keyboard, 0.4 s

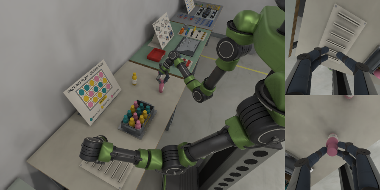R 202 900 1046, 0 100 0, 91 0 41, 22, tips 0 -22 146, 12 21 147, -12 14 147. L -165 847 380, 0 100 0, 12 0 99, 19, tips 0 19 145, 12 -17 147, -12 -18 147. Base. Camera 1018, 3 71 70, 100 -4 0

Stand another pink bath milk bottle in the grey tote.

R> x10 thumb 0 7 -2 index 0 -5 -1 middle 0 -3 -2 L> x1
